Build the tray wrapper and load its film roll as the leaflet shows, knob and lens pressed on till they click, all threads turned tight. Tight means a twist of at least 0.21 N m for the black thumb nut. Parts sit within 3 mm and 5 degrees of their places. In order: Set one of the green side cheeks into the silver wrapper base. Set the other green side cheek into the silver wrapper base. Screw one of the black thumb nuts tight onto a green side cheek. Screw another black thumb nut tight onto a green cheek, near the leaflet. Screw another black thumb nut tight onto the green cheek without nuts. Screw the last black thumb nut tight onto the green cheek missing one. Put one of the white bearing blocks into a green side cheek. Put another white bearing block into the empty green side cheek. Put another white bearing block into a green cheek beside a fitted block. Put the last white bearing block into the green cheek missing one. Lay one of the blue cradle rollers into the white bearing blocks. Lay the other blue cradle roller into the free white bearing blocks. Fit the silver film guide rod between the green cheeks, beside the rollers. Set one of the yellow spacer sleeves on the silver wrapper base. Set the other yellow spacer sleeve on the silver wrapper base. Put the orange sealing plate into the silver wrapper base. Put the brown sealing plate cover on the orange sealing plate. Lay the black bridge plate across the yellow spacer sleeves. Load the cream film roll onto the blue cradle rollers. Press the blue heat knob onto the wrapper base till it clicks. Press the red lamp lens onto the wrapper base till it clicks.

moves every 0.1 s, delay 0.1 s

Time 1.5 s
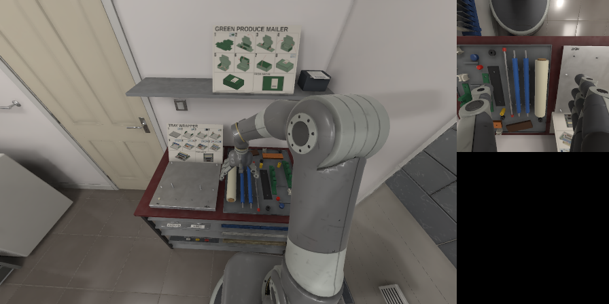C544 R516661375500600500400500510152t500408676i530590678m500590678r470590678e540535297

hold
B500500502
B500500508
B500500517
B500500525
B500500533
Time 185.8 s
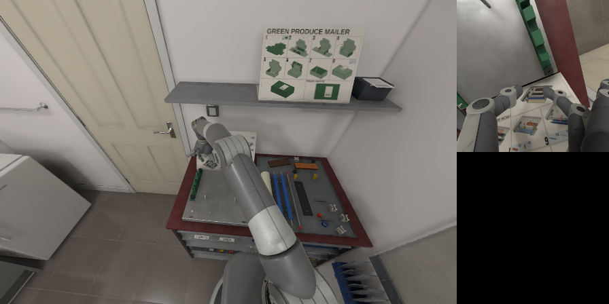C544 R467685420499600501415499552038t500468676i530624657m500530678r470625657e506582335

R548494480499501500500e521465486
R545497479499504500500
R541499479499507499500
R536500481499512499500
R532499484499516499500
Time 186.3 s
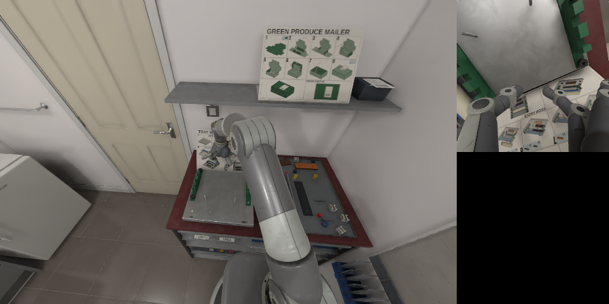C544 R493682409499600500418499557038t500468676i530624657m500530678r470625657e518563328

R529499486499518499500
R528500486500518500500
R529500486500518500500
R530500487499519500500
R529500489499519500500
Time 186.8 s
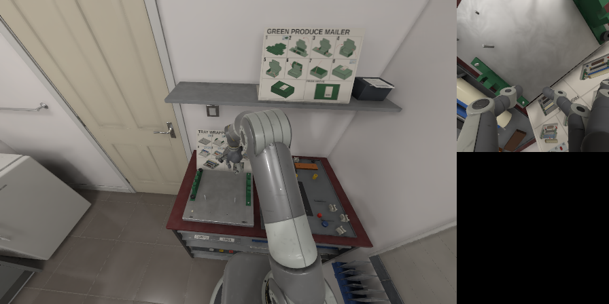C544 R510682401499600500441499581038t500468676i530624657m500530678r470625657e523555322

R529500490500518499500
R530500491500518499500
R530499492500518500500
R531500494500518500500
R530500496499518500500
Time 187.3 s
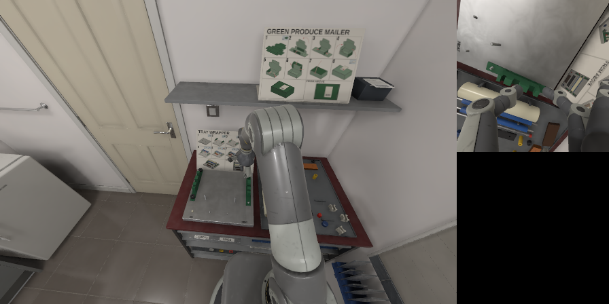C544 R526682396500600500474499597038t500468676i530624657m500530678r470625657e527551319

R530500498499518500500
R530500500500518500500
R532500502500518500500
R531500504500518500500
R530500506500518499500
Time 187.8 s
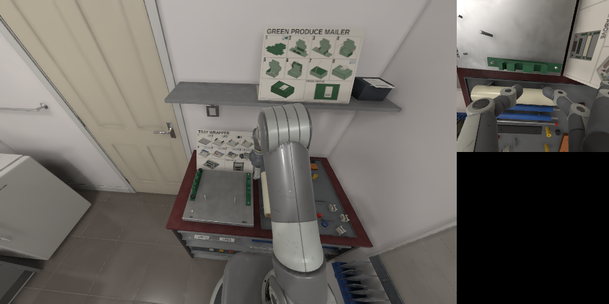C544 R543682395499600500509500600038t500468676i530624657m500530678r470625657e532550320

R530500508500518499500
R529500510500518500500
R529500511500518500500e503510511
R529500512500518500500
R528500514500518500500
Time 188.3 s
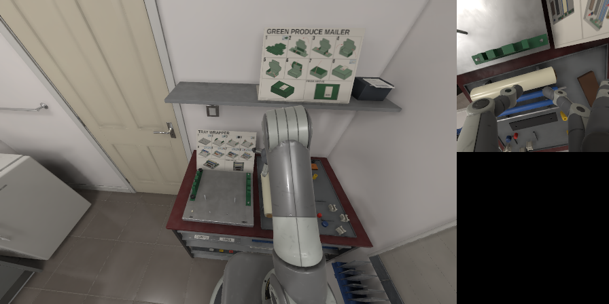C544 R560682400500600500544501590038t500468676i530624657m500530678r470625657e534555325

R528500514500519500500
R529500514501518499500
R528500515501518499500
R528500516500518500500
R529500517500518500500
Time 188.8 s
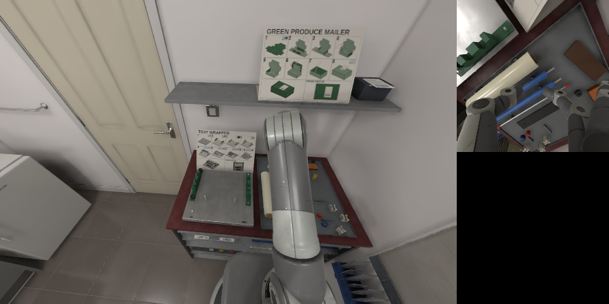C544 R576682408500600500573500569038t500468676i530624657m500530678r470625657e539562332

R529500516501518500500
R529501516501518500500
R530502516500518500500
R531503516500518500500
R531504515501518500500
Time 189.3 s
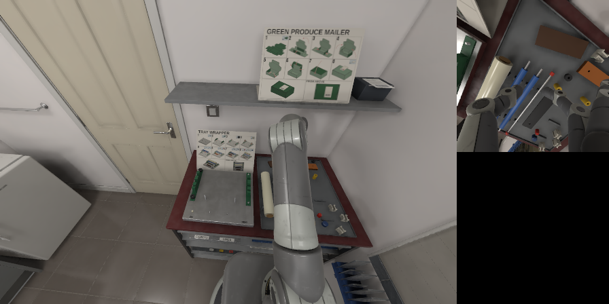C544 R592683417500600499592501539038t500468676i530624657m500530678r470625657e546574340

R532506513501518499500
R533509513501518499500
R533513511501518500500
R533516509501518500500
R531522506500519500500
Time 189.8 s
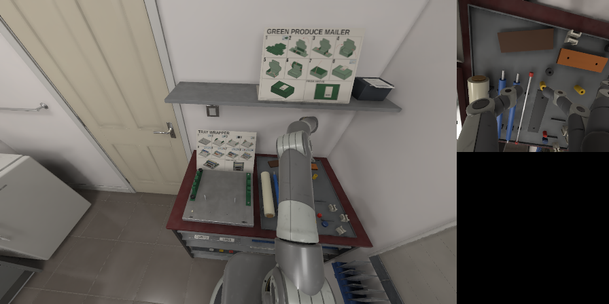C544 R610687425500600500600500504038t500468676i530624657m500530678r470625657e558589346

R527528504500518500500
R519531502501516500500
R511529501501514499500
R505524500501510499500
R502518501501506500500
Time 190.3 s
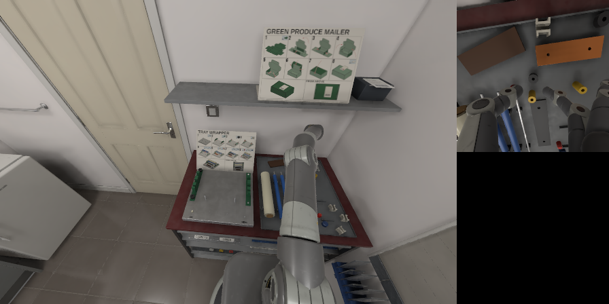C544 R622702427500600499596500471038t500468676i530624657m500530678r470625657e569607348

R501510500
hold
hold
hold
hold
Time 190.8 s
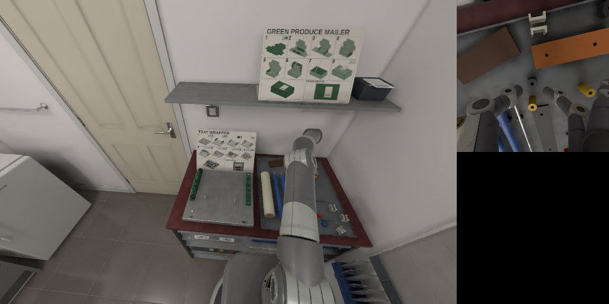C544 R623707427500600500594500466038t500468676i530624657m500530678r470625657e570610349

hold
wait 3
R500505500
R500511500
R500515500
R500515500
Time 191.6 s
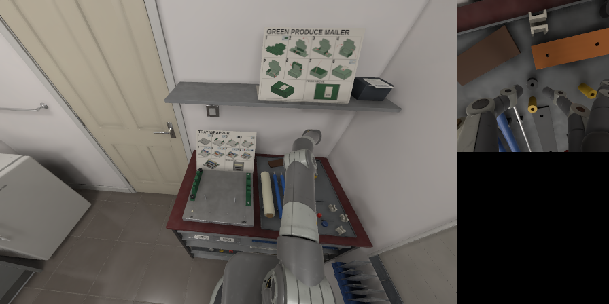C544 R623709427500600500594500467038t500468676i530624657m500530678r470625657e570612349

R500513500500500499500
R500511500
R500508500
R500505500
hold
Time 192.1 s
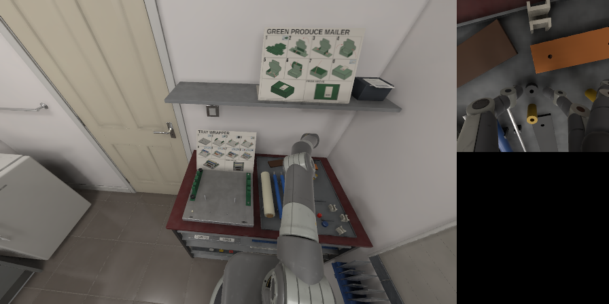C544 R623716427500600500594499466038t500468676i530624657m500530678r470625657e571616349

hold
Rt500504500m500496500
Rt500512500m500488500
R500500500t500503500m500495499r500499501
Rt500507498i500497503m500489496r500496503
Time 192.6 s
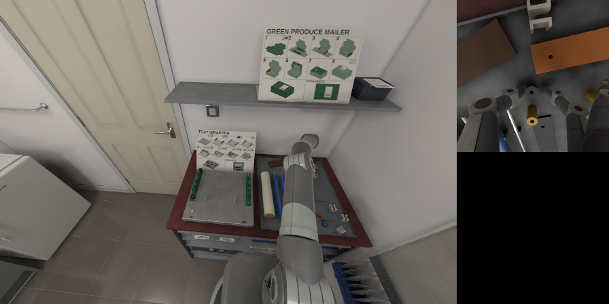C544 R623717427500600500594499467026t500474676i530624657m500523678r470625657e571616349

Rt500511496i500493506m500484494r500492506
Rt500512496i500491508m500483494r500493506
Ri500492506m500485496r500492506
Ri500491506m500485495r500492506
Ri500494504r500492506
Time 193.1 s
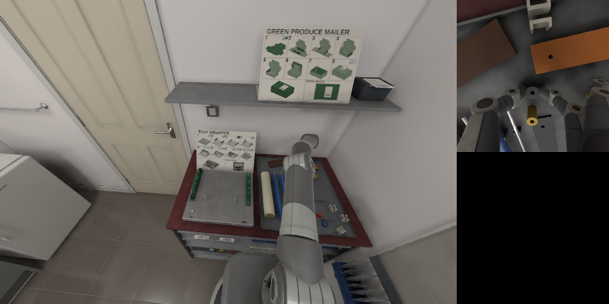C544 R623717427500600500594499466021t500476675i530613667m500520677r470615665e571616349

R500500500t500510497r500492505
Ri500502499r500492505
R500499500
R500492500500499500500r500494504
R500484500500497500500
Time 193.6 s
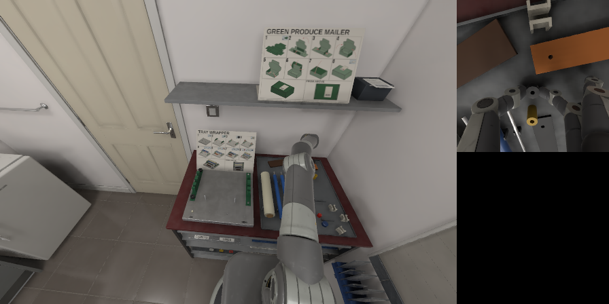C544 R623717427500600500594499467020t500476675i530607671m500520677r470604672e571616349

R499479500500492500500
R498478499500487500500r500500499
R496477499500484500500
R494476499500483500500r500501499
R493476498500482500500r500496502e491481499
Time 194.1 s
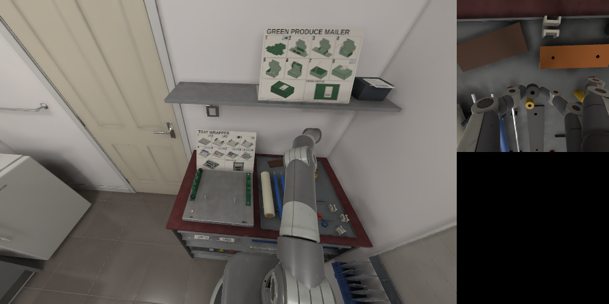C544 R622705427501600500599500488020t500476675i530607671m500520677r470601674e569607348

R490478497500482500500
R488480496499482500500
R487481495499482500500
R486484494500483500500
R485486493500483500500
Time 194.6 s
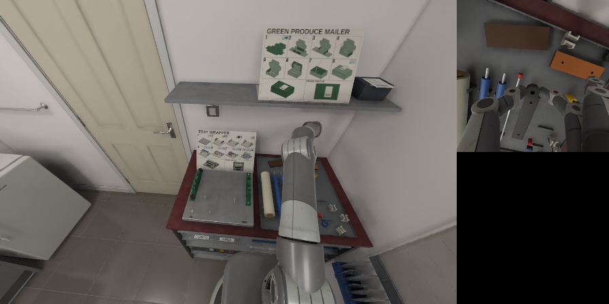C544 R616693425500600501597499523020t500476675i530607671m500520677r470597676e563595347

R484488491499482500500
R484490491499482501500
R485491490500483500500
R484492489500483500500
R484493488500482500500
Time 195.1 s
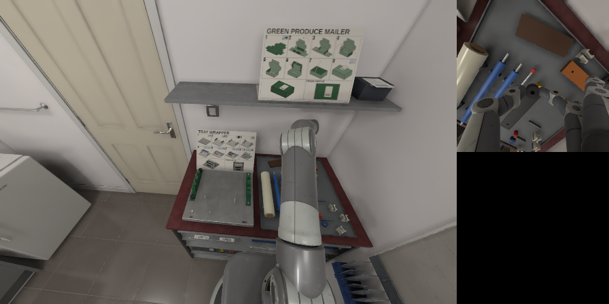C544 R607687419500600501584499555020t500476675i530607671m500520677r470597676e557582343

R484494489499482500500
R485495489499482500500
R484496489500482501500
R484497488500483501500
R484497488499483500500
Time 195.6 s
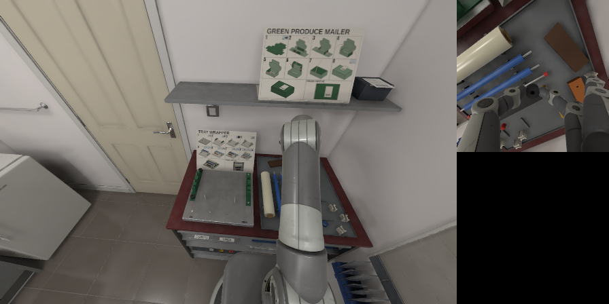C544 R598684413499600501560499580020t500476675i530607671m500520677r470597676e554571337

R484498490499482500500
R483498491500482500500
R483499491500483500500
R483499492500483500500
R482499493499482501500
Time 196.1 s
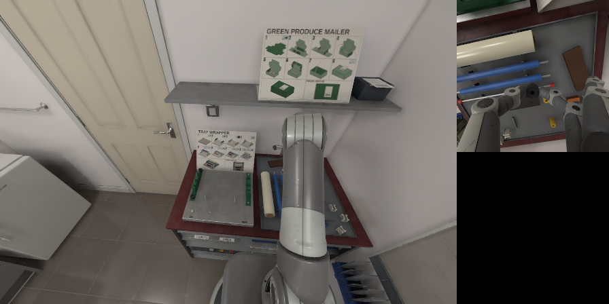C544 R589684408499600501529499596020t500476675i530607671m500520677r470597676e551563332

R482499494499482501500
R482500496500483500500
R481500498500483500500
R480500500500482500500
R481500501500482500500
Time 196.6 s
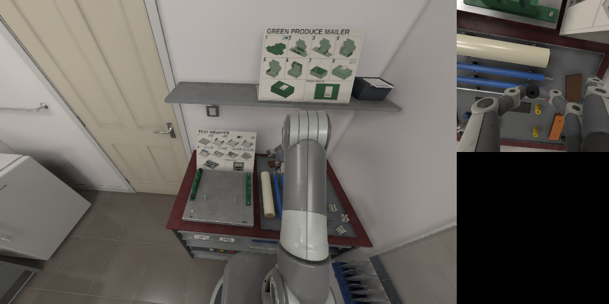C544 R578683405499600500494499600020t500476675i530607671m500520677r470597676e550559329

R481500502500483501500
R481500503500483501500
R482501504500482500500
R481502505500482500500
R481502506500482500500
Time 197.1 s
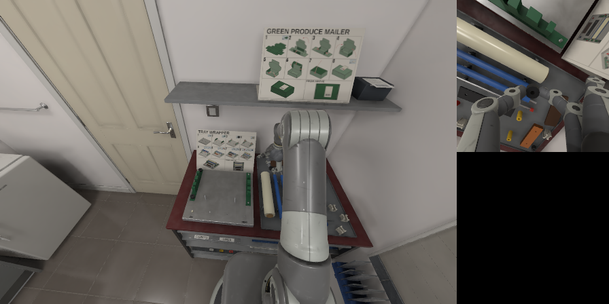C544 R568684407498600500460499592020t500476675i530607671m500520677r470597676e549558328

R481502506500483500500e493504504
R481502507500483500500
R480502507500482500500
R481503507500482500500
R481505506500482501500
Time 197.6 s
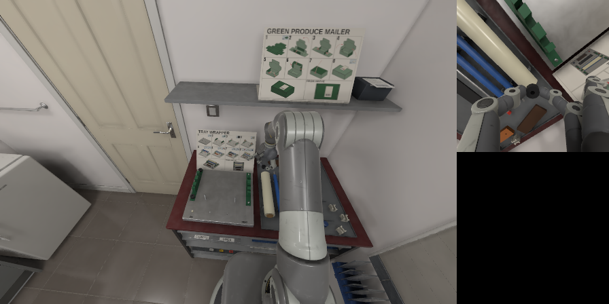C544 R557685410499600499431500572020t500476675i530607671m500520677r470597676e546560330

R480506506500482501500
R480506506500483500500
R480508505500483500500
R480510504500482500500
R481512503500482500500
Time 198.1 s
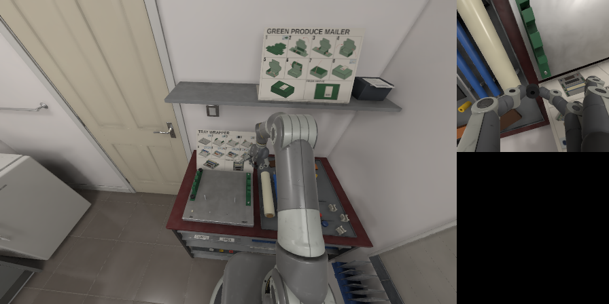C544 R546689414498600498411499545020t500476675i530607671m500520677r470597676e545564333

R481514501500483500500
R484518500501483500500
R488520500501483501500
R493520499500485501500
R496518499500488500500
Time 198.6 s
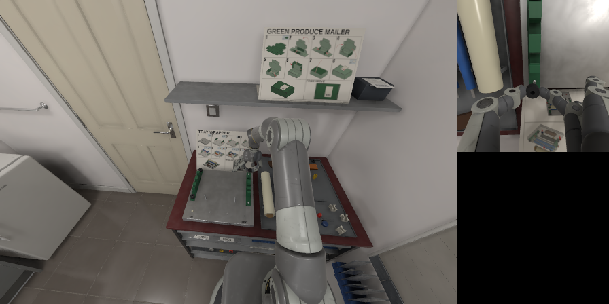C544 R537699414499600498401499512020t500476675i530607671m500520677r470597676e543569337

R497515500500492500500
R499512500500495500500
R501506500
hold
hold
